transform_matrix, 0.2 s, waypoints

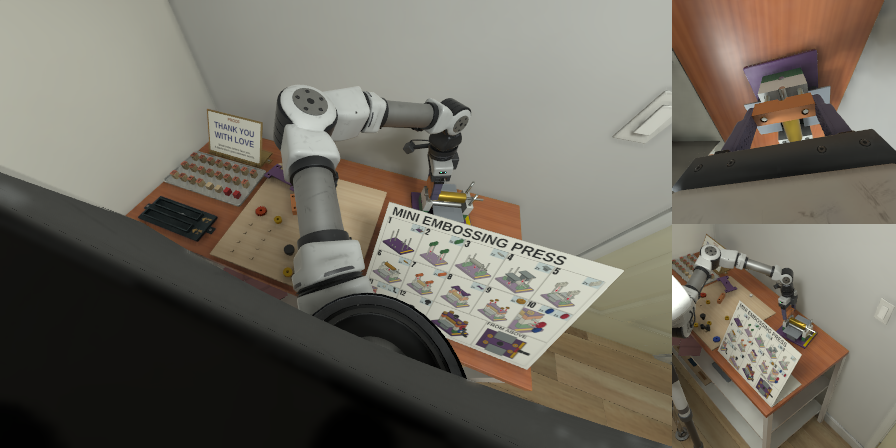R 803 -68 123, 4 -16 -99, 97 25 0, 75. Base. Head 22 56. Camera 236 27 642, 52 21 -83, 37 -93 0
matrix: -0.249 0.968 0.037 0.803 0.954 0.252 -0.161 -0.068 -0.165 -0.005 -0.986 0.123; gripper: 0.075
base: 0.000 0.000 0.000
head: 0.383 0.978

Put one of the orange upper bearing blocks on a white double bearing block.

matrix: -0.249 0.968 0.037 0.803 0.954 0.252 -0.161 -0.068 -0.165 -0.005 -0.986 0.120; gripper: 0.062
base: 0.000 0.000 -0.001
